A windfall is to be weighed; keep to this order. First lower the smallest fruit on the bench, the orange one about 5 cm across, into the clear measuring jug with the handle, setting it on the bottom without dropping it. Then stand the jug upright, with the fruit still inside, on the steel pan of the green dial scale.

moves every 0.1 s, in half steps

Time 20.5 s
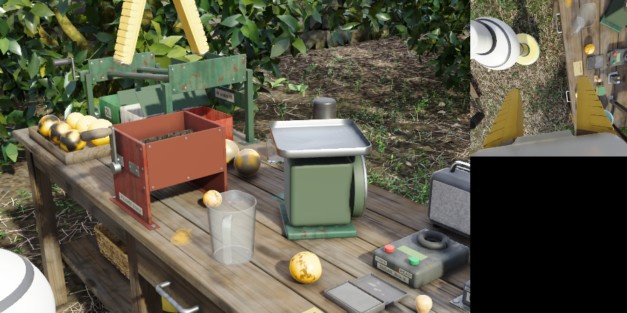C520 R470545488500600500582500557111e360491482

R500500500500500500461
R501506508
R502514520504502502500
R505530544508502501500
R509548567510504503500
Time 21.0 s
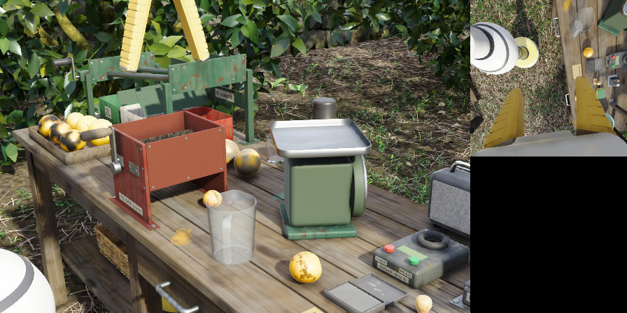C520 R471550494499600503583499556095e361491482

R511560583512506503500
R509564592514506505500
R509564592516506505500
R509564592516506505500
R509566590516508505500
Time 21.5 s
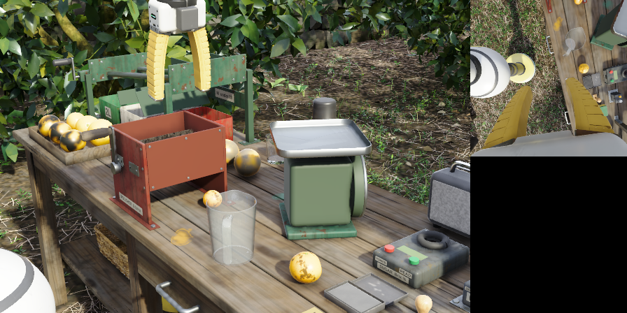C520 R474567518495599515586496551072e368491483

R509566592514508505500
R509564590514508505500
R509566592514508505500
R509566590514508503500
R507566590514510503500
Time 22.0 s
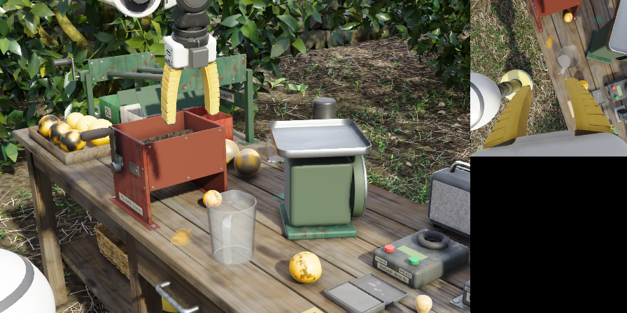C520 R476585541493596527590494544072e380492487

R507566590514510505500
R507568590512508505500
R509568592512508505500
R507568592512510503500
R507568590512510503500
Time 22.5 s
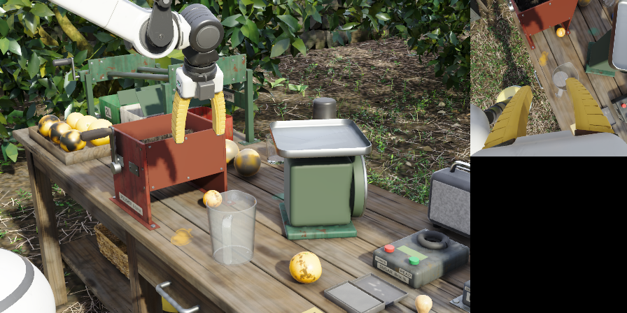C520 R478602565492593537593494536072e394495495

R507568588512508503500
R507570590510508503500
R507570588510508501500
R503568586510506499500
R503568586510506499500
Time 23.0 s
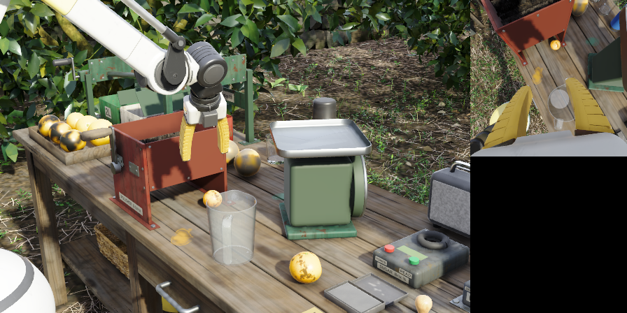C520 R479621588493589545595492529072e408504508

R505568588508504499500
R505570590508504497500
R503570588508502495500
R503570586508502495500
R503570586508500493500
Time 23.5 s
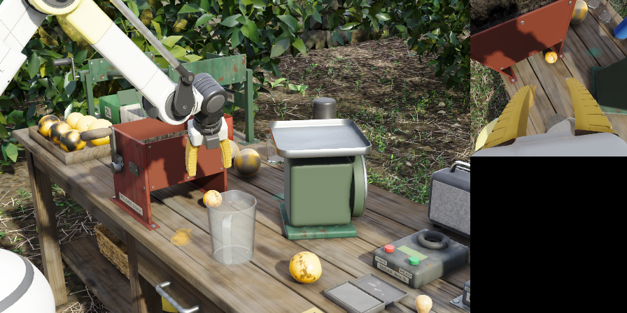C520 R480639611496586551596488526072e418517523

R501572586505498492500
R500570582505496490500
R500566580505496490500
R501556566505496490500
R500538546503496492500
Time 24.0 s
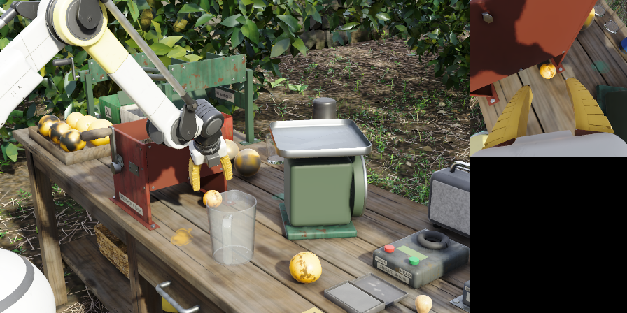C520 R480656631502584555593479529072e423533538

R500520524
R499506510
hold
hold
hold
hold
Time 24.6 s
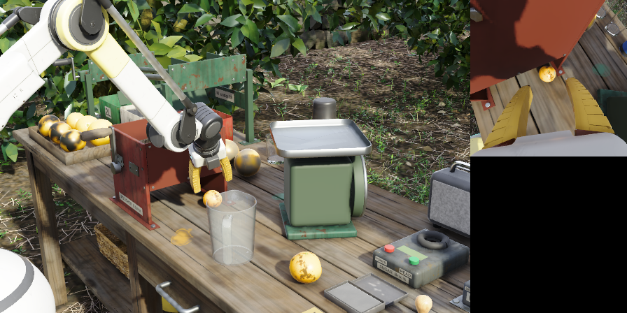C520 R480657633502583555593478529072e423536540

R502514506500502498500
R503530512502504498500
R502546524502508498500
R500552530502510500500
R499552536502510502500
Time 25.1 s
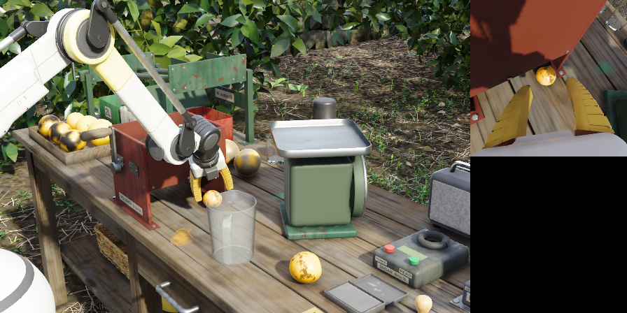C520 R480667638506583556594477524072e424543544

R499544536504510504500
R497536534505510508500
R497530532505510510500
R496524530503510508500
R496518526503508508500
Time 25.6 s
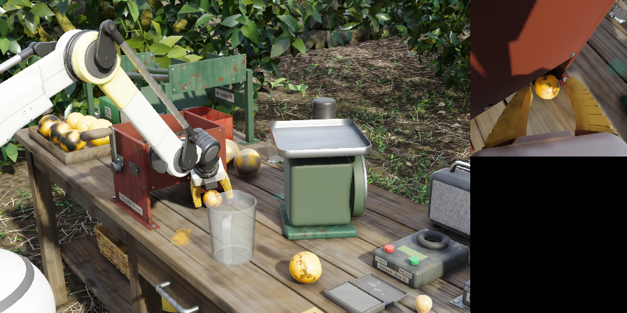C520 R480676647506581558597482514072e425554550

R497510514
hold
R500500500
hold
R500500500500500500474
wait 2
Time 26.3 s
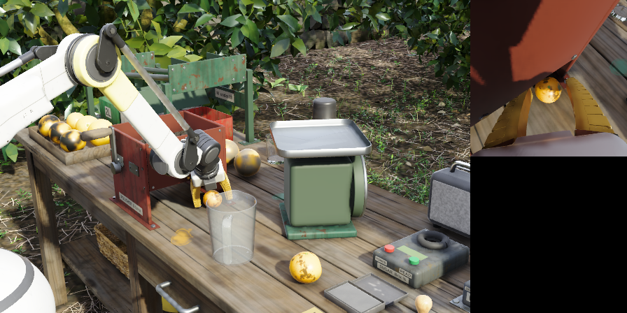C520 R480677648505581559598484513072e425556550

hold
hold
hold
R500498498
R501490490498498500500
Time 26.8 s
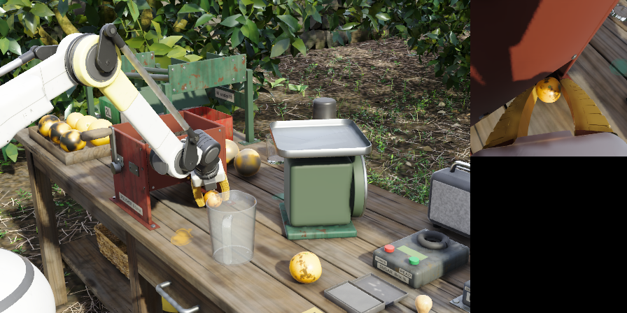C520 R480676648505581559598484513050e425556550

R504482480496494498500
R506476469494492498500
R507472463492492499500
R509464457490490499500
R510458451488488499500
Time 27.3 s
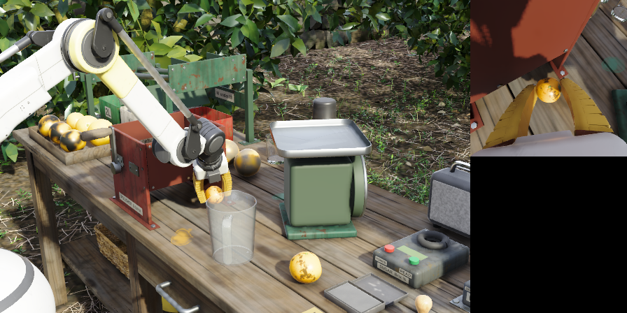C520 R481669638502585553596484522050e426548546

R510452443486488499500
R509448439484488497500
R511440431482486497500
R512438425480484498500
R514434419478484496500
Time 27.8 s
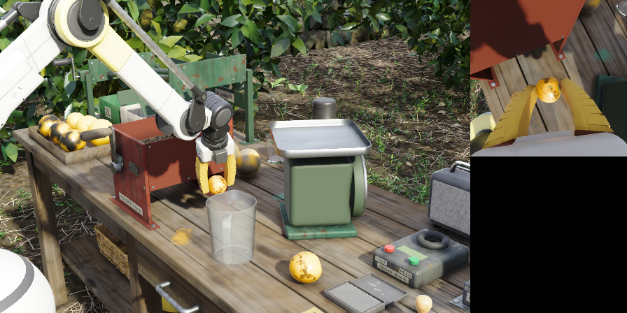C520 R484654620498592539592486537050e424534537

R515432413476484496500
R515434409474484496500
R518438404473484494500
R522448402475484494500
R524458400475484494500
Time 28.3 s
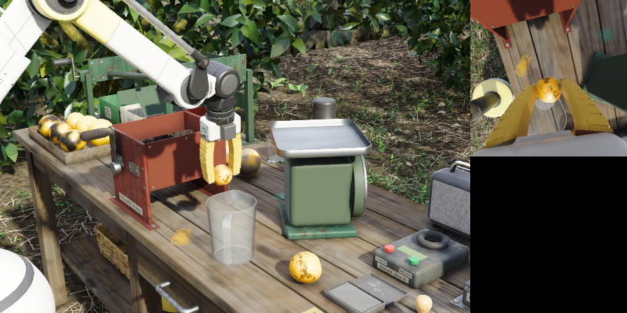C520 R489638596498598518585492552050e419520526

R526472398473484494500
R524484402474486496500
R520496422480490498500
R514502449486494497500
R508504477492496499500
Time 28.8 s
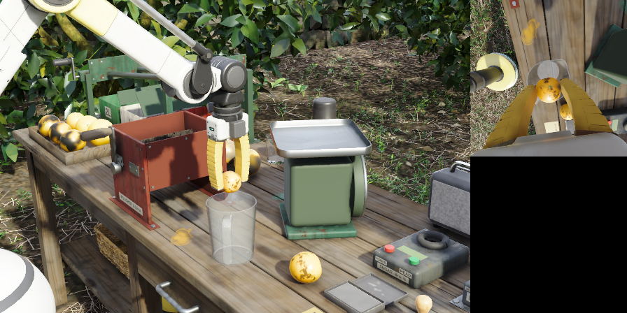C520 R493635576500600501579499561050e419516520

R502502494
hold
hold
R500514500
R502530500
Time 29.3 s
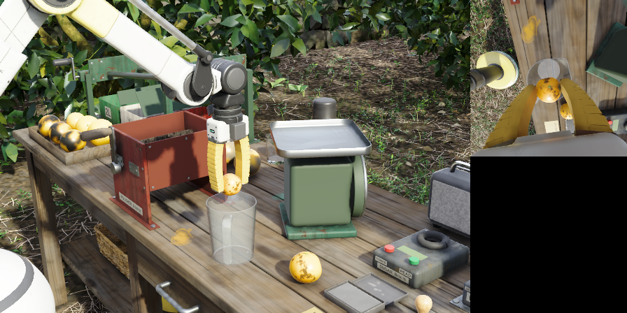C520 R494637575500600500579500561050e420517521

R502554500498498500500
R502570500
R500578502
R500580500
R500578500
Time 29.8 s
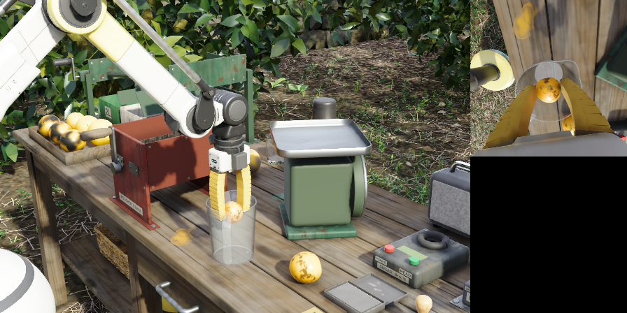C520 R494656575500600500578500562050e426526526

R502576500
R500570500
R500562500
R500544500
R500534500
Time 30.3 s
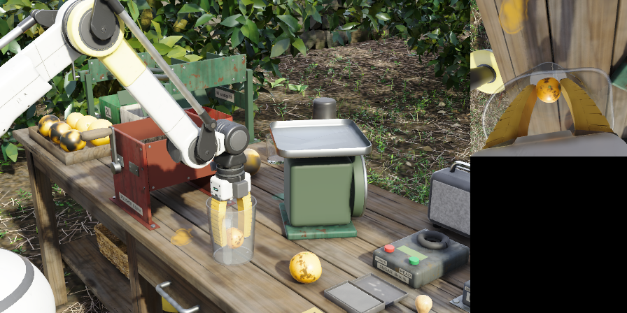C520 R494672576500600500578500562050e432537531

R500526500
R500520500
R500512500
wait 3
R500500500500500500510
R500500500500500500503
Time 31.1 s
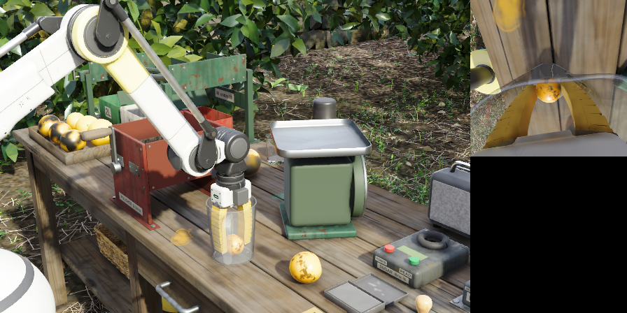C520 R494676576500600500578500562050e434540532

R500492500
R500480500
R500466500
R500456500
R500442500
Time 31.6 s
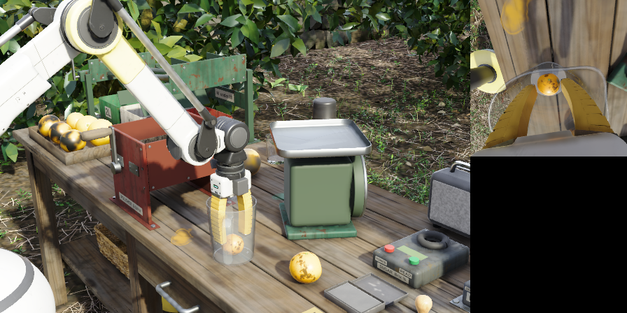C520 R494668576500600500578500562053e432536530

R500422500
R498408500
R498398500
R496402498504500498500
R491414493506500494500
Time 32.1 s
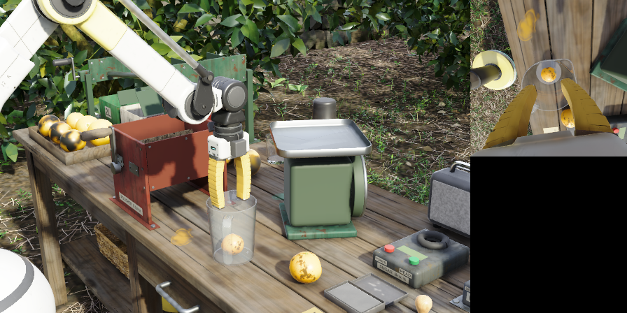C520 R493644575501600501578499562053e423521524

R483440485511500485500
R472470478518500476500
R466492473522500472500
R464498471524500472500
R470500476520500474500
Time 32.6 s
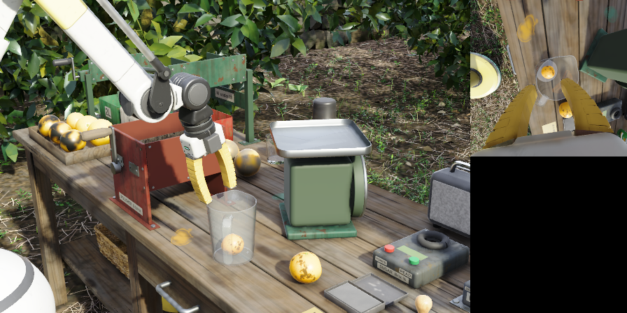C520 R486638569522596518575472559053e411507514

R476498482515500481500
R487500489507500489500
hold
hold
R500500500
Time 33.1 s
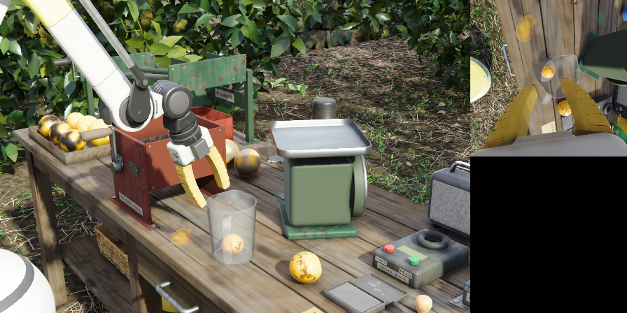C520 R483638567529593522573464558053e407504511

hold
R502506500
R504520504502500500500
R506536506
R504548504
R502554500
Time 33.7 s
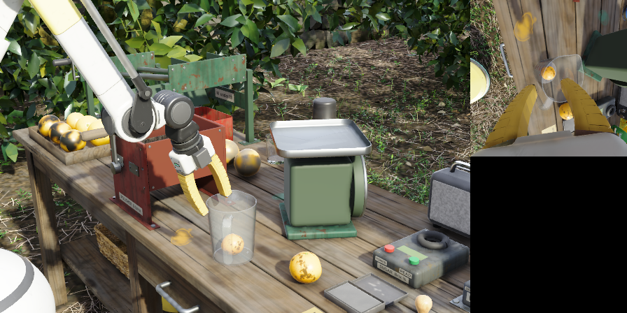C520 R484645568529593523573463557053e412508515

R500554500
R500554500
R500554500
R500550500
R500542500
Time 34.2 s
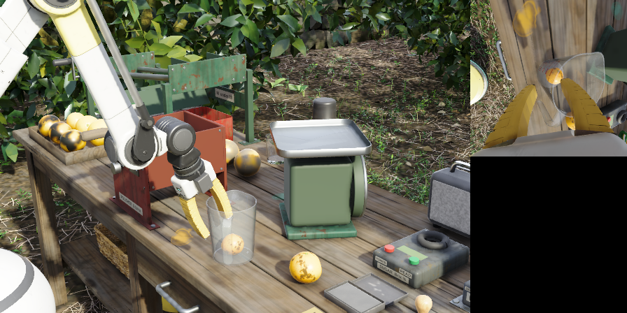C520 R484659568529593523573463557053e421518521

R500528500
R500512500
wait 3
R500500500500500500460
R500500500500500500460
R500500500500500500460
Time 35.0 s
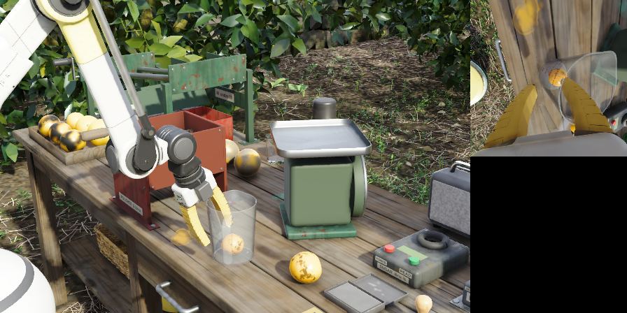C520 R484663568529593523573463558053e423520523

hold
hold
R500500500500500500461
hold
hold
